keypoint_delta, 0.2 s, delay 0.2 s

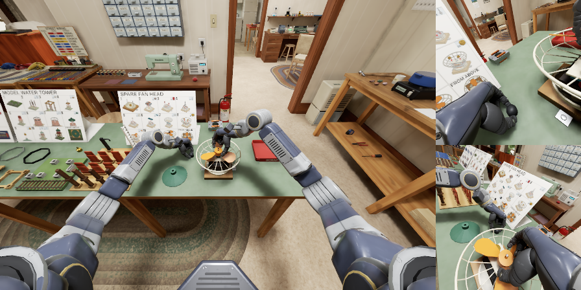R 0 471 445, -28 94 -20, -59 -1 81, 31, tips 15 15 124, 15 79 125, 6 44 74, -10 40 66, -22 39 60. L -153 594 524, 32 94 -12, -36 0 -93, 9, tips 16 -31 125, 15 -64 126, 7 -45 63, -10 -43 56, -22 -42 51. Base. Head 0 45. Camera 609, 0 71 71, 100 1 0

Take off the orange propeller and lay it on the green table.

R500500500496500506504500494t500505500i500495500m500500500r500500500l501500500 L500500500503501509497501491t500498499i500502500m500500501r500501500l500500500 B500500500 E499500
